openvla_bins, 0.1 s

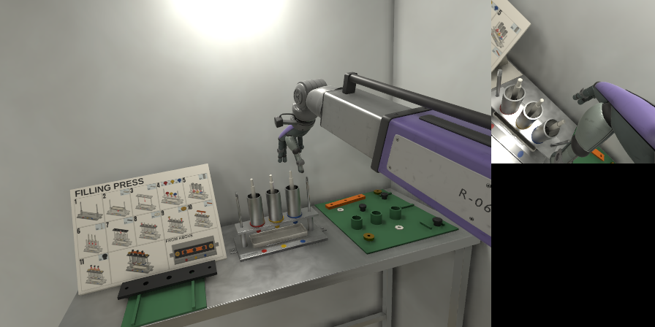R 135 -1 808, 14 95 29, -33 -24 91, 93, tips 14 -10 122, 24 103 119, 6 105 123, -9 32 78, -18 32 70. Base. Camera 1366, -14 -95 -29

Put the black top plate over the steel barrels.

120 129 125 128 129 128 232 128 131 128 128 125 129 128 125 128 128 128 128 128 128 128 128 128 128
